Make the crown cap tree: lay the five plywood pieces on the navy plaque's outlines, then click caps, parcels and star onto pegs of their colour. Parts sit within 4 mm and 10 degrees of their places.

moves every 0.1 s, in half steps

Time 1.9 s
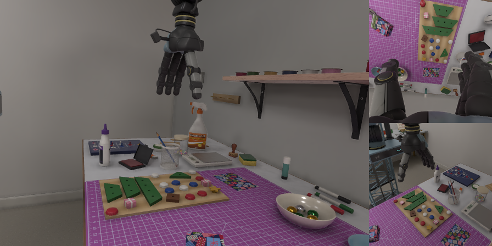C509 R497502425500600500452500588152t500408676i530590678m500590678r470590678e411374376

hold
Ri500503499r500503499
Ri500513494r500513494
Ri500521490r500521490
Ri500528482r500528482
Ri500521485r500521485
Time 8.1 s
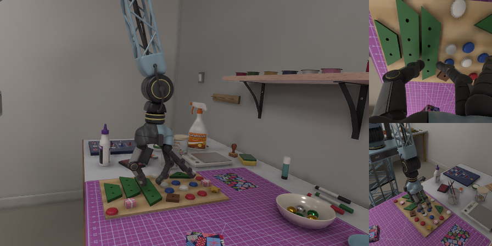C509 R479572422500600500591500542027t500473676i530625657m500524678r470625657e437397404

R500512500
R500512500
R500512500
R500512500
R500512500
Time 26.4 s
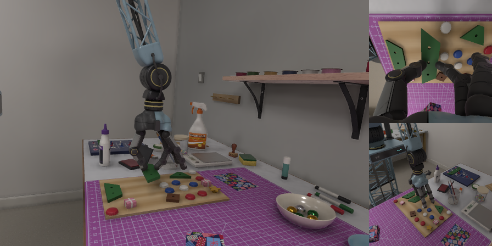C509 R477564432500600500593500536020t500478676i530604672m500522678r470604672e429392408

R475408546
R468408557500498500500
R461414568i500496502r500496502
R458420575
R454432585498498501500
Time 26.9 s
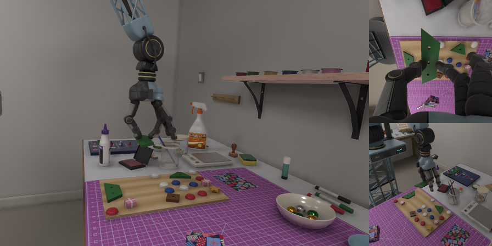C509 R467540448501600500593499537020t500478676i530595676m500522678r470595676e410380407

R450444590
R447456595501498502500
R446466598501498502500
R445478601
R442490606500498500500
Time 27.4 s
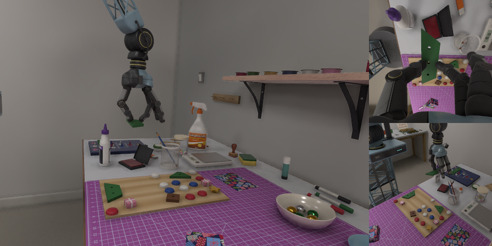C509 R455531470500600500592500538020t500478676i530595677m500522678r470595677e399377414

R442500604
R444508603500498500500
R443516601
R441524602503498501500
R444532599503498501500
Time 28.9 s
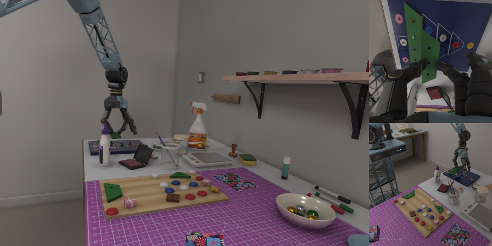C509 R414562542500600499591500542020t500478676i530595677m500522678r470595677e390409463

R473554547
R481542532
R489528518
R497514509
R499504503
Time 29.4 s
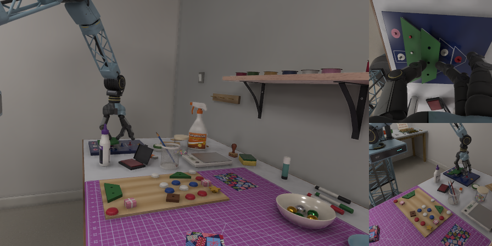C509 R410570549500600500591500542020t500478676i530595677m500522678r470595677e388418470

hold
hold
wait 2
R499502498500498500500
R499504498
R499508498
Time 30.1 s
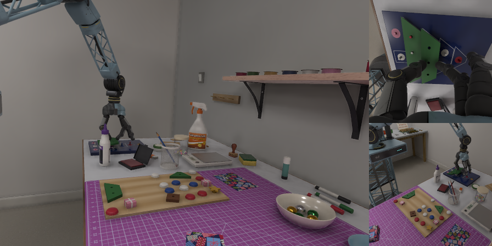C509 R410570548500600500590500543020t500478676i530595677m500522678r470595677e388418470

R500510500
R500510500
R500510500
R500510500
R500512500
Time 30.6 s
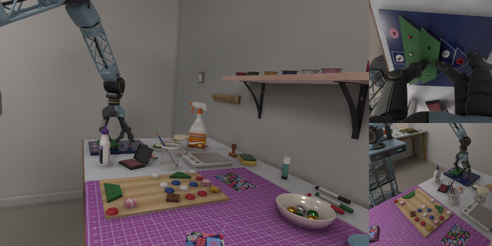C509 R410573548500600500590500543020t500478676i530595677m500522678r470595677e388420471

R500512500
R499512498
R501510497
hold
R500500500
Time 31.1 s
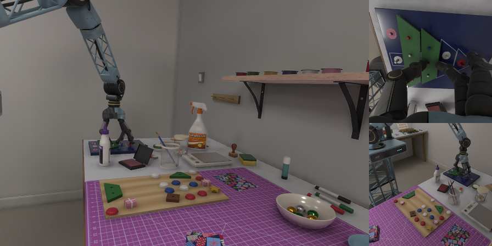C509 R410575548500600500590500543020t500478676i530595677m500522678r470595677e389422472

hold
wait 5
Rt500507497i500507496m500487495r500507496
Rt500501499i500517491m500495498r500517491
Rt500496500i500528482m500501500r500528482
Rt500495500m500503500
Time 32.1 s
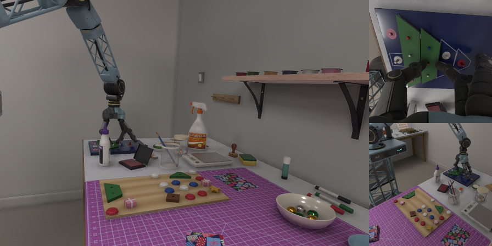C509 R410575549500600500590500543021t500478676i530615665m500522678r470615665e389422472

Rt500494500i500512490r500512490
Rt500494500i500506495r500506495
R499500498t500494501
R499498498t500494501
R499490496t500494501
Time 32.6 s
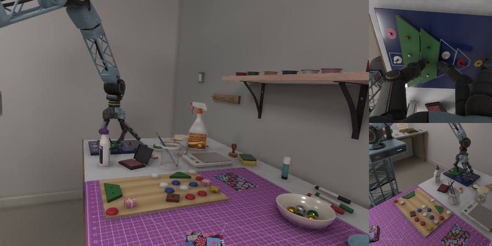C509 R410575548500600500590499543027t500475675i530624657m500525678r470624657e389421472

R501480496t500494501
R504462492t500497501
R510446486t500501500
R515426474t500503500
R520416460
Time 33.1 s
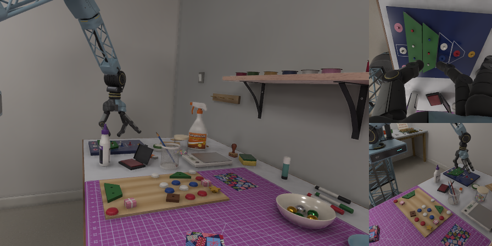C509 R412562545501600501590499543030t500472676i530624658m500525678r470624658e388414467

R527406447
R530406433
R532410424
R535418415
R536428406
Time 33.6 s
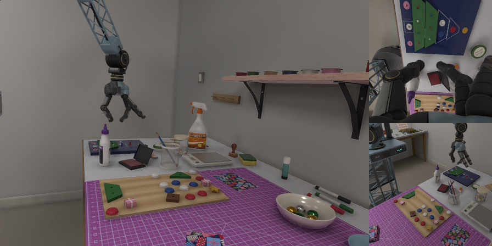C509 R420540527501600501590499543028t500473676i530624658m500525678r470624658e389395448

R536436399
R536448393498502501500
R535460391
R538474386
R535482383
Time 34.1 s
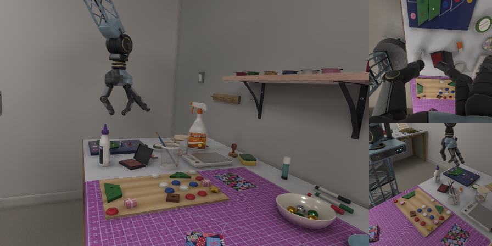C509 R428530503501600501591499542028t500473676i530624658m500525678r470624658e389381428

R534494381
R534504381
R533518384498502501500
R531526384
R529534385
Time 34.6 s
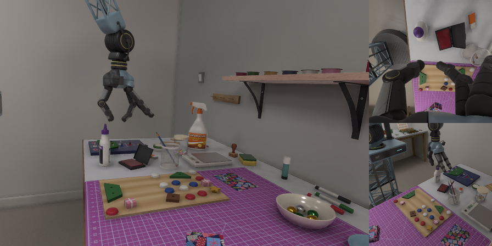C509 R437532473500600501591499542028t500473676i530624658m500525678r470624658e391375414

R530540387498500501500
R529550391
R528556394
R527564396
R526568401
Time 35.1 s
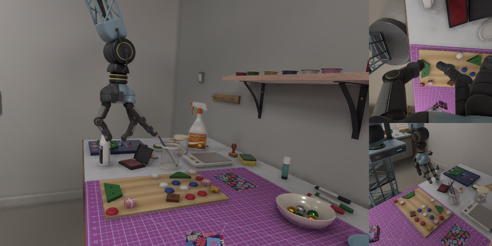C509 R445547444500600500591500542028t500473676i530624658m500525678r470624658e400376408

R523574406500502500500
R523578410
R521578417
R520576428
R515568442
